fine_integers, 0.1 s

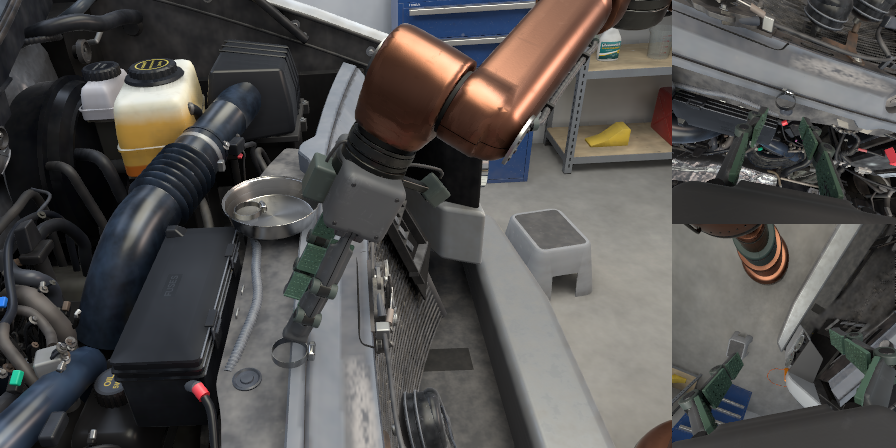R 505 77 1418, 0 0 -100, 0 100 0, 138. L 420 957 1164, 30 35 -89, -76 65 0, 57. Camera 20 1259 1575, 63 -57 -53, -70 -71 -6
50499,7701,141838,9,-31411,2,13799,41960,95693,116364,-11209,24503,2714,5706

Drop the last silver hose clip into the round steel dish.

50501,7673,141840,10,-31414,3,13800,41884,95802,116101,-11219,24573,2753,5706
